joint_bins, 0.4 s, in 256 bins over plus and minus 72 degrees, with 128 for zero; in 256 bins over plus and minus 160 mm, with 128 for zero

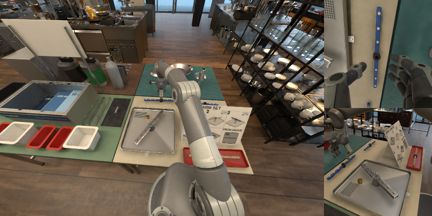R joints -31 60 4 49 -27 78 -4, 708 401 100, 8 2 -100, 96 28 9, 62, tips 0 -44 176, 30 41 178, 0 41 178, -30 41 178. Torso joints 711. Base. Camera 13 180 789, 60 19 -78, 30 -95 0

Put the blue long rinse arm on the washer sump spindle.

128 136 128 130 131 116 134 80 128 129 128 128 127 128 128 127 128 128 128 128 128 128 128 128
